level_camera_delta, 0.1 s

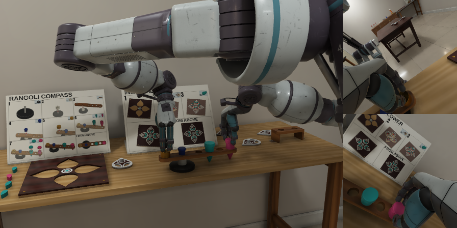R 228 414 1214, 2 100 4, -21 -4 98, 32, tips 22 31 153, 34 84 154, 8 83 153. L -33 414 1140, 1 100 0, -21 0 98, 7, tips 21 -44 153, 34 -72 154, 9 -72 154. Base. Camera 514, -1 25 97, 100 2 0

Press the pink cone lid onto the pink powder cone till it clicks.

R499502503499500501485t501524493i498489497m500489496 L500502499500500500501t500500500i500499500m500500500 B500500500
